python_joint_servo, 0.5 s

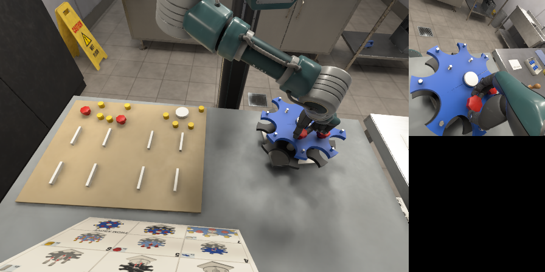R joints 88 29 -104 85 120 -61 -70, 511 -2 156, 3 -9 -100, -40 91 -10, 27, tips 14 25 124, 24 67 125, 7 67 125, -10 43 56, -22 41 51. Torso joints 820. Base. Camera 808 -357 611, -58 13 -81, 17 98 4
arm.servo_j([1.538, 0.510, -1.818, 1.475, 2.100, -1.064, -1.219])
arm.gripper.move(0.027)
arm.move_thumb(0.014, 0.025, 0.124)
arm.move_index(0.024, 0.067, 0.125)
arm.move_middle(0.007, 0.067, 0.125)
arm.move_ring(-0.010, 0.043, 0.056)
arm.move_little(-0.022, 0.041, 0.051)
torso.move(0.820)
base.move(0.000, 0.000, 0.000)

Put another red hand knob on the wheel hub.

arm.servo_j([1.761, 0.574, -2.131, 1.778, 1.641, -0.543, -0.015])
arm.gripper.move(0.012)
arm.move_thumb(0.016, 0.046, 0.118)
arm.move_index(0.023, 0.057, 0.123)
arm.move_middle(0.006, 0.055, 0.121)
arm.move_little(-0.021, 0.041, 0.052)
